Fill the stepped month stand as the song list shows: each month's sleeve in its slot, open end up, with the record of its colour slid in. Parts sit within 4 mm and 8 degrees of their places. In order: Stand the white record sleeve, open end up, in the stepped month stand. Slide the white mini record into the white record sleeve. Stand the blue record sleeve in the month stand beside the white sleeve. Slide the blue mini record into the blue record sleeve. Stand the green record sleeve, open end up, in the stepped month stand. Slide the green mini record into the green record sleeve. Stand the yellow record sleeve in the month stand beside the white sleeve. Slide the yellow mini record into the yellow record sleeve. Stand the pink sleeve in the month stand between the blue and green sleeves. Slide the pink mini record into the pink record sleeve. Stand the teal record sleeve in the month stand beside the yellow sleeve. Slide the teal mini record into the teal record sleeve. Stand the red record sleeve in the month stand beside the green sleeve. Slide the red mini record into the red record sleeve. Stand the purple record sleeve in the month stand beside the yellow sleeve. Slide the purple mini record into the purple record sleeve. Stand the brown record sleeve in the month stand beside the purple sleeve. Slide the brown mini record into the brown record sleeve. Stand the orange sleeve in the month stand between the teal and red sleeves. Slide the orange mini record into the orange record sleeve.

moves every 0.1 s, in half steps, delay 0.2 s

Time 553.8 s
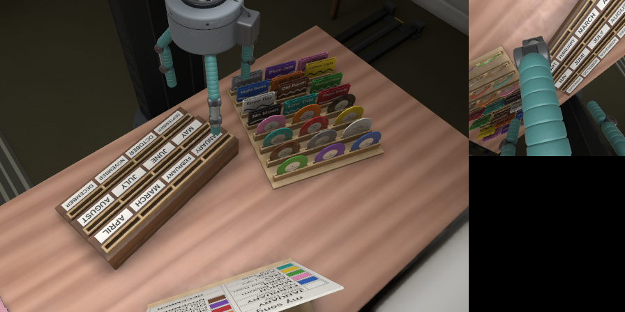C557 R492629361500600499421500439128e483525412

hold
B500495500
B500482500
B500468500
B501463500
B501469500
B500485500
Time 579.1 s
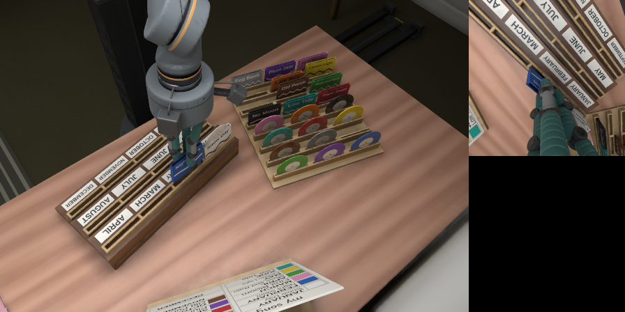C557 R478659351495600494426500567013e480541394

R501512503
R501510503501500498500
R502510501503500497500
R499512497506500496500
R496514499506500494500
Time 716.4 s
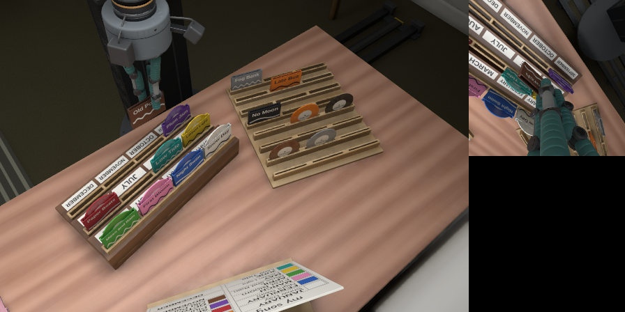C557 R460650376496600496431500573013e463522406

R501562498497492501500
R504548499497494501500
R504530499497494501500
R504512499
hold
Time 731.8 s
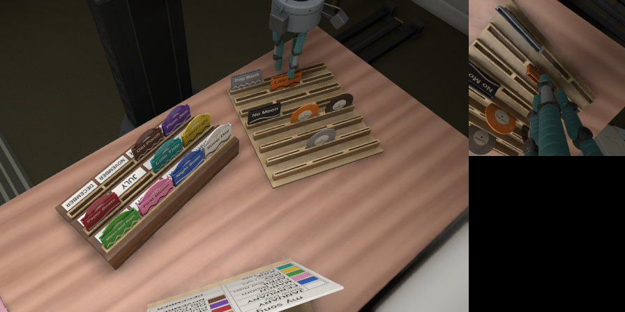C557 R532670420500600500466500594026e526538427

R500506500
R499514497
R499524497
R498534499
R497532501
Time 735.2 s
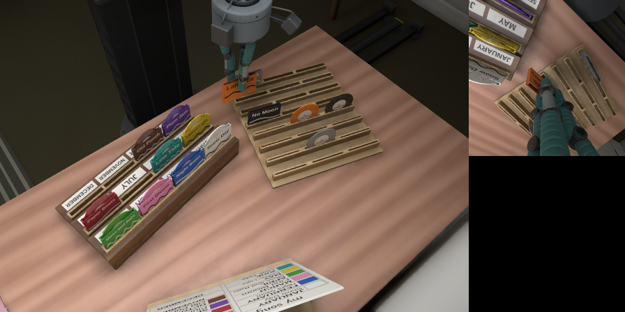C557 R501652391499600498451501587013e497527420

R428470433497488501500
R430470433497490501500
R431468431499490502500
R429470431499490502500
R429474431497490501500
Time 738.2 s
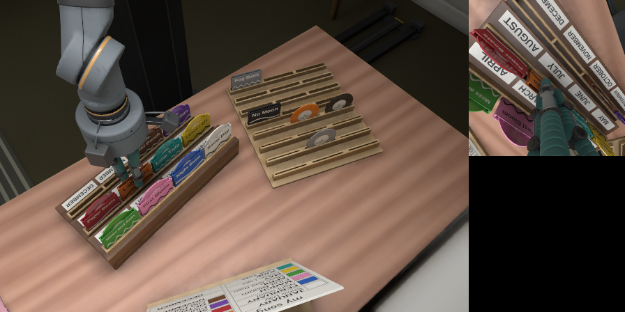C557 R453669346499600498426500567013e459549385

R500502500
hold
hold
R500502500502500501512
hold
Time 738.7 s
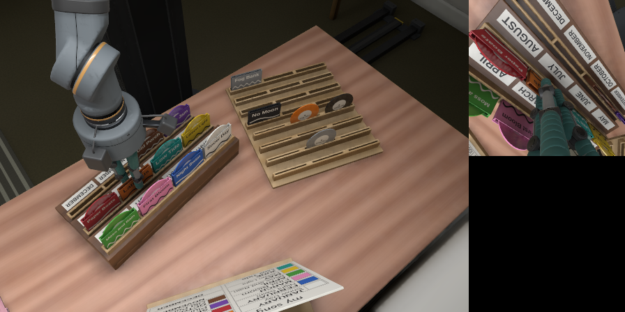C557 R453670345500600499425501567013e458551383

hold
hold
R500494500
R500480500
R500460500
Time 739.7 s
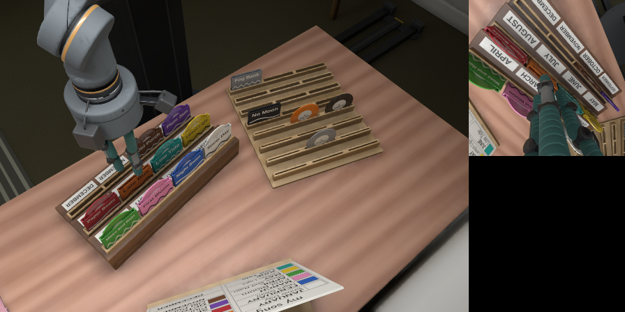C557 R455654347500600499428501569025e460541389

R587480547502514501500
R591502549502512501500
R590514550502512501500
R590522550502512501500
R591524549500512500500
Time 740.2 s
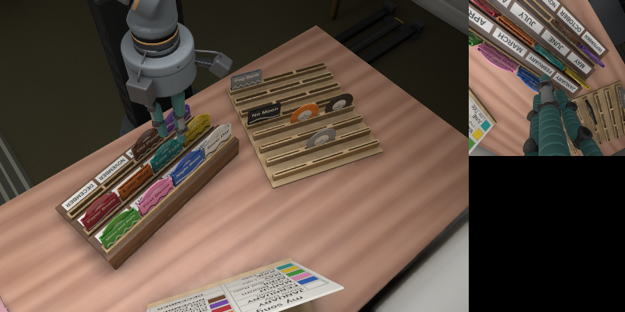C557 R477646358500600499437501578025e474531400

R591524549501512498500
R590522550501512498500
R589522550500512500500
R589522550500514500500
R590524550502514501500
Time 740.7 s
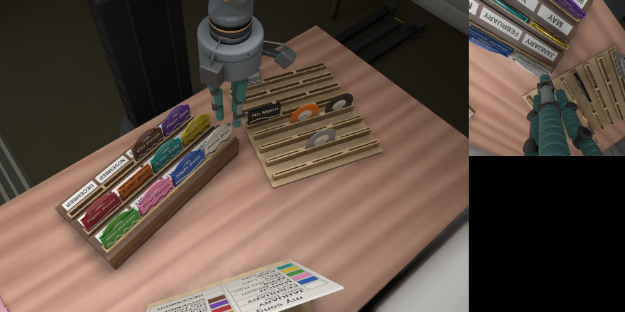C557 R502653372500600500447500585025e492532407

R589524548500512500500
R589524548500512500500
R587526547500512500500
R582528543500512500500
R572530538499512497500
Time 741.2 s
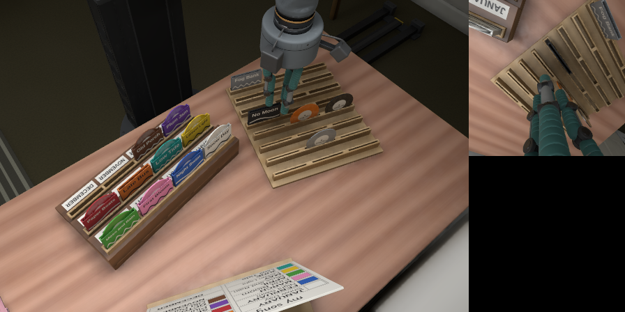C557 R527659386499600500458499591025e510536415

R548528527501510498500
R523520514500506500500
R508510503
hold
hold
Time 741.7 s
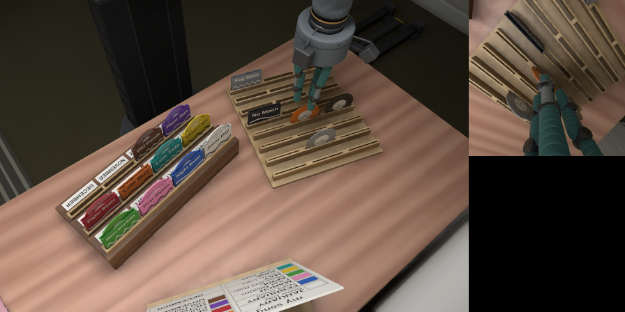C557 R541666394499600500466499594025e522543419

R500512500
R500526500
R500530500
R500524500
R499514502
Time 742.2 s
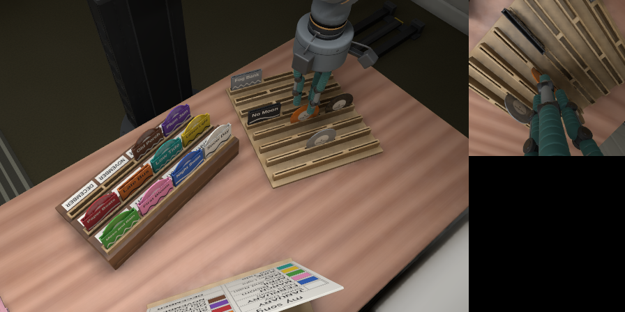C557 R541670393499600500466500594026e523545418

hold
hold
R500500500501500498481
hold
R500500500500500500500
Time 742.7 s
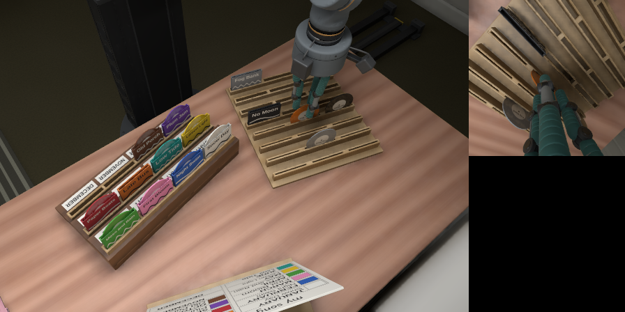C557 R541673393500600500466500594025e524547417

R500500500
hold
hold
R500498500
R500482500500500500497
R500462500
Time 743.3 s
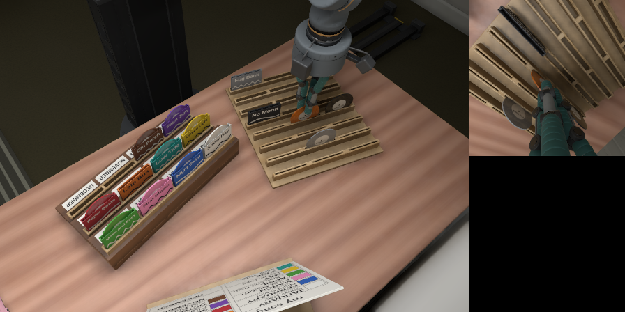C557 R541673393500600500466500594007e524547417

R498432499500496500500
R494408498500494500500
R481398489500490500500
R463402479502488501500
R440422466502488501500
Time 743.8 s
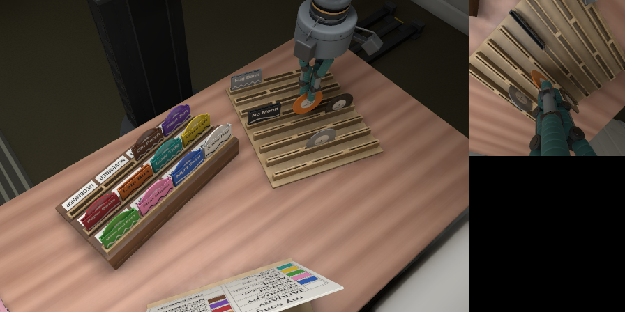C557 R540658393500600500463500593006e520537422

R420444457502488501500
R407466451502488501500
R404484448500486500500
R402494447500486500500
R403498445502488501500
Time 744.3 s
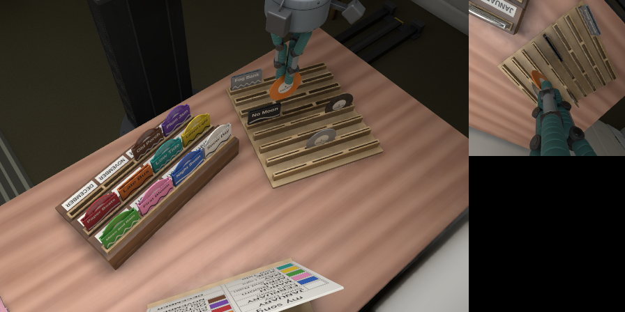C557 R523639384501600500453500588006e504525423

R403500445500488500500
R403500445499488502500
R404500448499488502500
R404500448500488500500
R404500448500488500500
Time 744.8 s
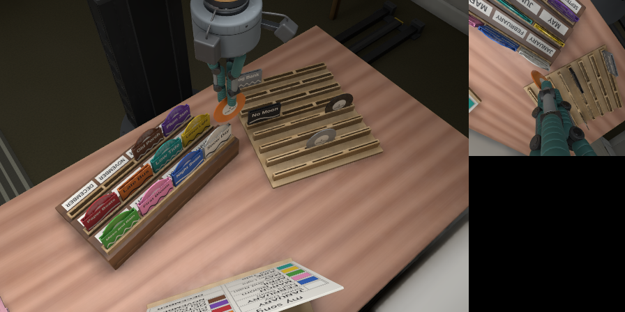C557 R496639369501600500442500582006e487525412

R404502448500488500500
R404508448498488499500
R406514448497486501500
R415530453499486502500
R429544461500488500500
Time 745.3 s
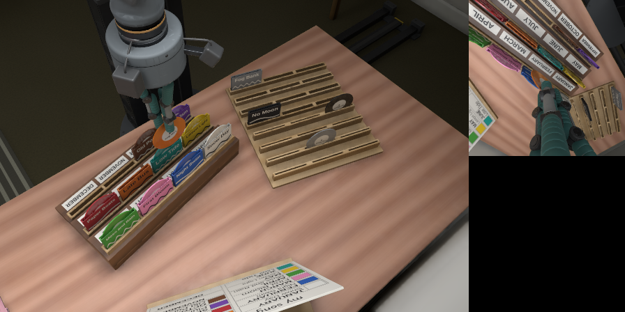C557 R469639354501600500433500574006e470529401

R454544474498490499500
R482534490
R498518499497498501500
hold
hold
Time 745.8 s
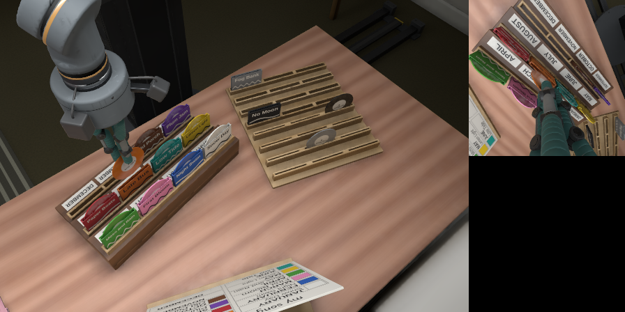C557 R453649345501600500426500567006e458538391

R501500498500500500500
R500500500
R500500500
R498504499
R499510497
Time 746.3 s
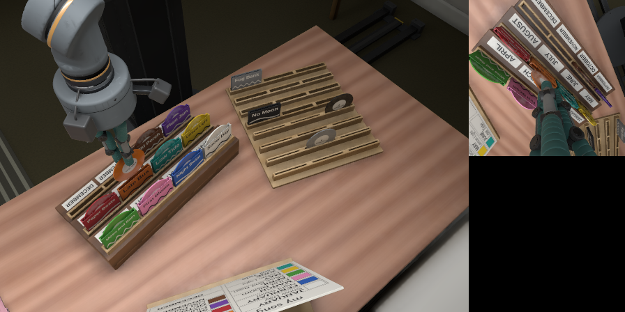C557 R453650345500600500425500567006e459538391

R499514497
R501516498
R500524500
R500532500
R500540500
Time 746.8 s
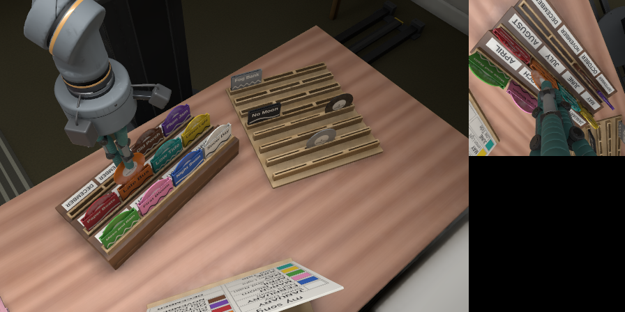C557 R453653345500600500426500567006e458540389

R500542500
R500534500
R500522500
R500510500
R500502500
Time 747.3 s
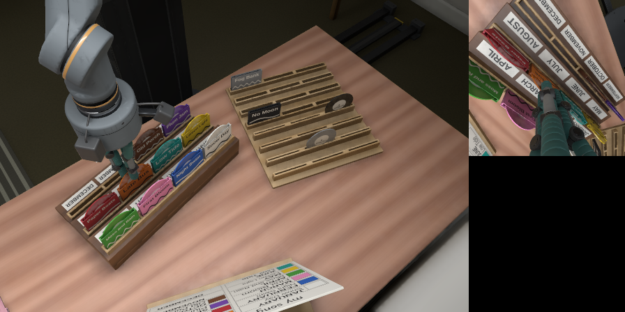C557 R453663345500600500426500567006e458546385

hold
hold
R500502500500500500520
hold
hold
hold
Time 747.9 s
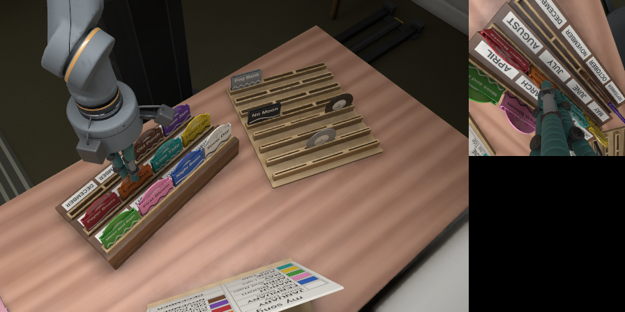C557 R453664345500600500426501567006e458547385

hold
hold
R500492500
R500482500
R500460500
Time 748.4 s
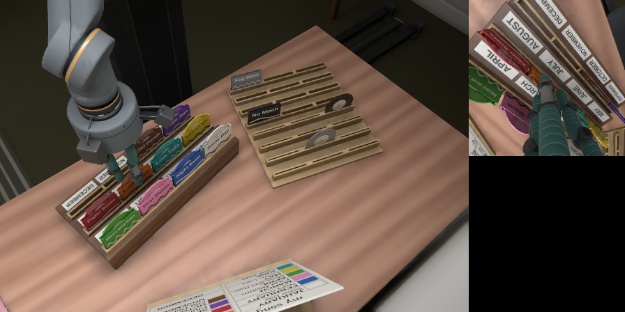C557 R453664345500600500426501567026e458547385

R499434502
R494416506
R485412514
R476416519
R472426526
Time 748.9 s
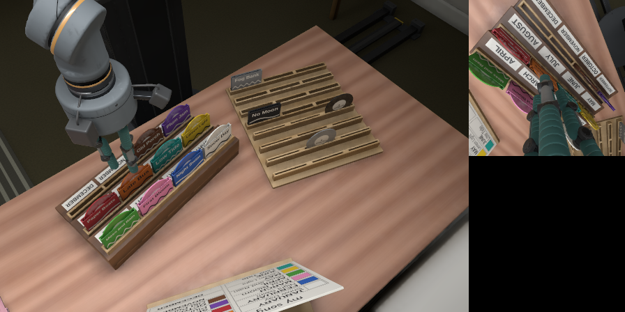C557 R452650346500600499426501567026e458538391

R473442524
R479464518
R489482509
hold
R499500502
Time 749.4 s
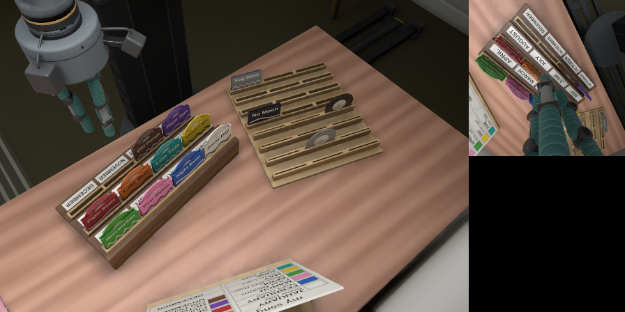C557 R446632351501600499426501567026e455527401

hold
R500500500
hold
hold
hold
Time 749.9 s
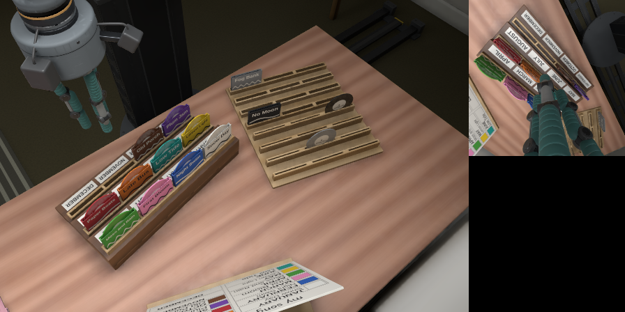C557 R445632352500600500426501567026e455527401

hold
hold
hold
hold
hold
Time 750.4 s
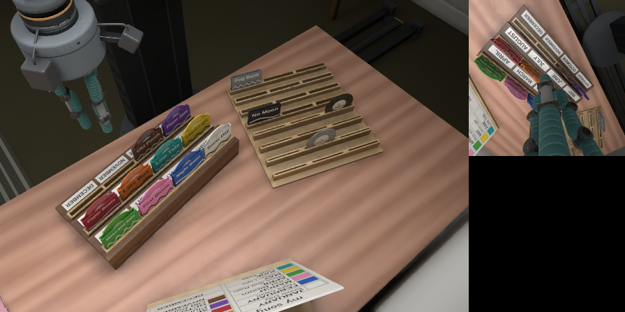C557 R445632352500600500426501567026e455527401

hold
hold
hold
hold
hold
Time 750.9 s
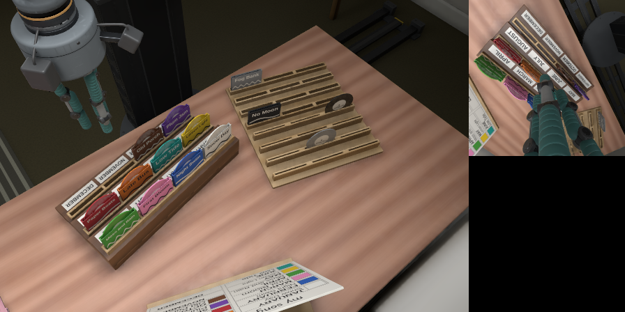C557 R445632352500600500426501567026e455527401

done
